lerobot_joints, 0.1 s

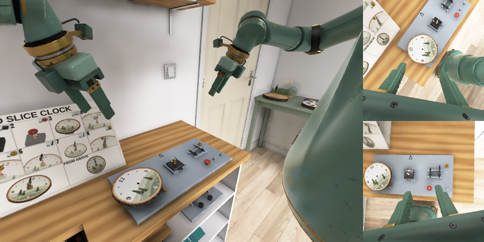R joints 69 41 -79 120 -159 100 31, 446 -132 341, 41 11 -91, 25 -97 0, 44. L joints 50 54 -46 101 -128 98 -62, 470 261 351, 15 -38 -91, -93 -37 0, 66. Torso joints 525. Base. Camera 85 354 483, 68 -61 -41, -66 -75 3
{"right_j1.pos": 68.7, "right_j2.pos": 41.5, "right_j3.pos": -78.7, "right_j4.pos": 119.8, "right_j5.pos": -159.0, "right_j6.pos": 99.6, "right_j7.pos": 31.4, "right_grip.pos": 40, "left_j1.pos": 50.4, "left_j2.pos": 54.2, "left_j3.pos": -46.2, "left_j4.pos": 101.0, "left_j5.pos": -128.1, "left_j6.pos": 98.4, "left_j7.pos": -62.2, "left_grip.pos": 60, "t1.pos": 525.0, "forward.pos": 0.0, "left.pos": 0.0, "turn_left.pos": 0.0}

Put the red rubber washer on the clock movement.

{"right_j1.pos": 69.5, "right_j2.pos": 41.6, "right_j3.pos": -78.5, "right_j4.pos": 120.5, "right_j5.pos": -158.9, "right_j6.pos": 100.3, "right_j7.pos": 31.5, "right_grip.pos": 40, "left_j1.pos": 51.8, "left_j2.pos": 54.9, "left_j3.pos": -47.1, "left_j4.pos": 101.6, "left_j5.pos": -127.2, "left_j6.pos": 98.1, "left_j7.pos": -61.6, "left_grip.pos": 60, "t1.pos": 501.2, "forward.pos": 0.0, "left.pos": 0.0, "turn_left.pos": 0.0}
